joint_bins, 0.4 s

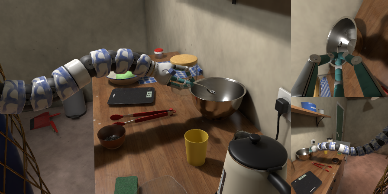R joints -71 12 6 18 -20 -17 -144, 613 558 162, 68 57 -46, -39 -25 -89, 0, tips 0 -13 145, 5 0 147, -5 0 147. Torso joints 775. Camera 1016 -288 594, -53 72 -46, 83 56 -8

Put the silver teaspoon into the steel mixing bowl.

157 143 112 118 150 110 88 14 128 128 128 128 128 128 128 128 128 128
